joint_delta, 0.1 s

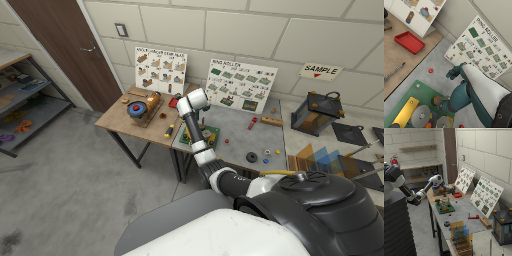R joints 26 -3 87 -26 -84 36, 553 -278 132, 0 0 -100, 77 -64 0, 72, tips 15 5 125, 23 91 125, 6 93 125, -10 40 66, -22 39 60. Torso joints 456. Base. Head -22 52. Camera 60 -32 701, 57 -23 -79, -38 -93 0

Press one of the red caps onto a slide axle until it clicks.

R551510361540611470479t500512500i500488500m500488500r500500500l500500500 B500500500
